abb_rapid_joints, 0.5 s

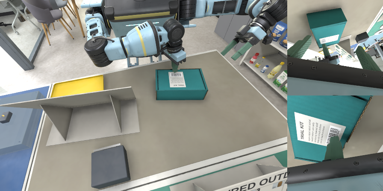R joints 117 -6 -82 96 -93 91 -13, 366 146 107, 1 14 -99, -91 -40 -7, 0. L joints 142 96 -98 117 -52 75 -88, 402 368 200, 24 -66 -71, 87 -17 45, 110. Torso joints 388. Base. Camera 897 -15 587, -62 -2 -78, 6 100 -7
T_ROB_R: MoveAbsJ [117.3,-6.1,-81.6,95.6,-92.6,90.7,-12.5], vmax, fine, tool0;
T_ROB_R: g_MoveTo 0.0;
T_ROB_L: MoveAbsJ [142.4,95.7,-97.7,116.5,-52.3,74.9,-88.3], vmax, fine, tool0;
T_ROB_L: g_MoveTo 110.0;
Set_torso [387.7];
Set_base [0.0,0.0,0.0];

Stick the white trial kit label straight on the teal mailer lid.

T_ROB_R: MoveAbsJ [115.6,-6.1,-83.6,96.7,-94.3,89.2,-11.4], vmax, fine, tool0;
T_ROB_L: MoveAbsJ [142.3,95.6,-97.8,116.4,-52.2,74.8,-88.3], vmax, fine, tool0;
Set_base [-0.1,0.1,0.0];
